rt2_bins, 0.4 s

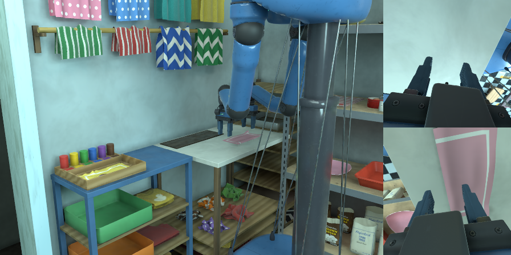R 431 -321 820, 0 0 -100, 100 -1 0, 52. L 432 -104 820, 0 0 -100, -100 1 0, 52. Base. Camera -727 1389 1323, 66 -71 -24, -73 -68 -1

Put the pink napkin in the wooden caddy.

0 128 128 128 128 128 128 113 128 128 128 128 128 128 114 124 68 128
